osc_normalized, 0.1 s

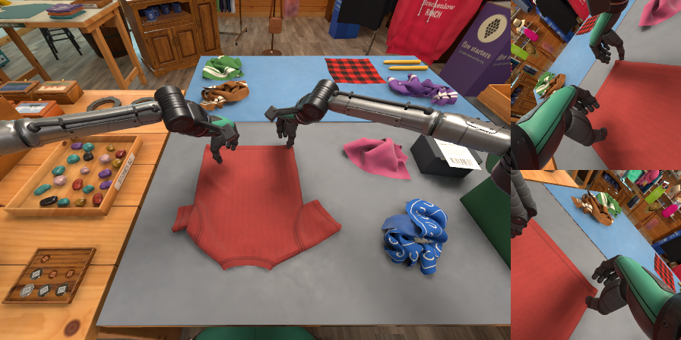R 629 -93 59, 0 -1 -100, 96 30 0, 35, tips 15 22 125, 21 72 125, 4 72 125, -13 73 121, -28 74 109. L 547 81 85, 1 0 -100, -87 49 -1, 42, tips 15 -18 124, 21 -75 125, 4 -76 125, -12 -76 122, -28 -78 109. Base. Head 0 43. Camera 133 0 499, 65 0 -76, 0 -100 0

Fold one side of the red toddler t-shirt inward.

[0.000, -0.011, -0.002, -0.003, -0.001, 0.103, 0.25, 0.000, 0.000, 0.000, 0.000, 0.000, 0.000, 0.000, 0.000, 0.000, 0.000, 0.000, 0.000, 0.000, 0.000, 0.000, -0.082, -0.066, 0.009, 0.001, 0.003, -0.099, 0.13, 0.000, 0.000, 0.000, 0.000, 0.000, 0.000, 0.000, 0.000, 0.000, 0.000, 0.000, 0.000, 0.000, 0.000, 0.000, 0.000, 0.000, 0.000, 0.000, 0.000]
